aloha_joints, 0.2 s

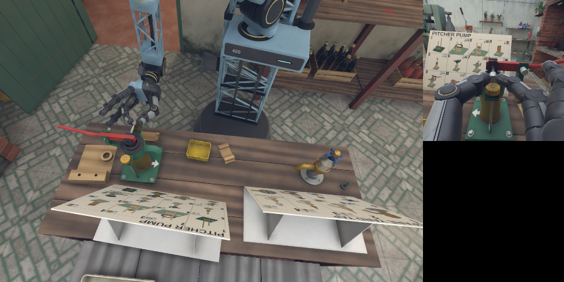R joints 36 51 -17 130 -57 -101 97, 615 -311 195, 98 18 0, 18 -98 0, 8, tips 0 -18 175, 30 95 176, 0 14 177, -30 97 176. Torso joints 531. Base. Camera 964 27 780, -50 -10 -86, -27 96 5
[0.628, 0.892, -0.301, 2.262, -0.987, -1.765, 1.701, 0.05, 0.000, -0.018, 0.175, 0.030, 0.095, 0.176, 0.000, 0.014, 0.177, -0.030, 0.097, 0.176, 0.531, 0.000, 0.000, 0.000]

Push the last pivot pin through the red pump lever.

[0.626, 0.893, -0.298, 2.256, -0.987, -1.761, 1.705, 0.00, 0.000, 0.001, 0.166, 0.030, 0.095, 0.176, 0.000, -0.015, 0.163, -0.030, 0.097, 0.176, 0.531, 0.000, 0.000, 0.000]
